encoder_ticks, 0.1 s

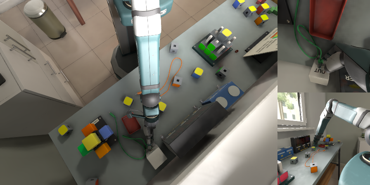R joints 13 51 87 -6 -171, 782 -193 39, 94 -32 -10, -6 14 -99, 1, tips 16 36 124, 16 58 126, 7 45 63. Torso joints 508. Camera 686 -197 639, -25 7 -97, 34 94 -2
2201,2633,3034,1983,97,1,16,36,124,16,58,126,7,45,63,508

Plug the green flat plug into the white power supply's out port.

2200,2632,3034,1984,98,6,16,31,124,15,62,125,7,45,64,508
